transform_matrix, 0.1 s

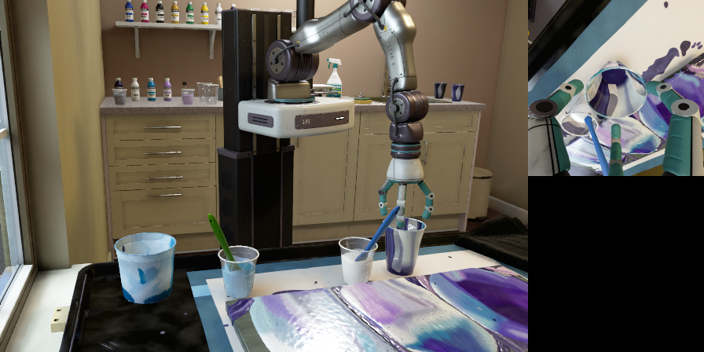R 425 -10 127, 6 2 -100, 100 2 6, 85, tips 0 -51 123, 42 24 123, -42 24 123. Camera 1030 -833 455, -78 58 -24, 59 80 2
matrix: -0.017 0.998 0.065 0.425 1.000 0.016 0.017 -0.010 0.016 0.065 -0.998 0.127; gripper: 0.085; thumb: 0.000 -0.051 0.123; index: 0.042 0.024 0.123; middle: -0.042 0.024 0.123

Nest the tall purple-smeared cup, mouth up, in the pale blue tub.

matrix: -0.019 0.998 0.059 0.425 1.000 0.017 0.020 -0.009 0.019 0.060 -0.998 0.111; gripper: 0.080; thumb: 0.000 -0.050 0.123; index: 0.039 0.022 0.123; middle: -0.039 0.022 0.123
